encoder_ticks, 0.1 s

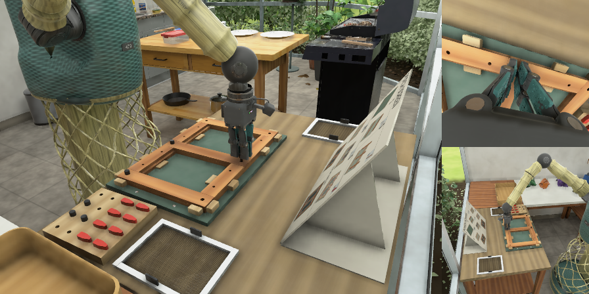R joints 126 19 17 92 -38 -43 27, 811 -257 63, -1 0 -100, -3 -100 0, 7. Torso joints 681. Base. Camera 1161 -937 493, -46 75 -48, 87 49 -5
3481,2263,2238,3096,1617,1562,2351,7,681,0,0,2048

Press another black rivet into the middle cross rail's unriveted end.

3471,2262,2235,3095,1615,1572,2351,0,681,0,0,2048
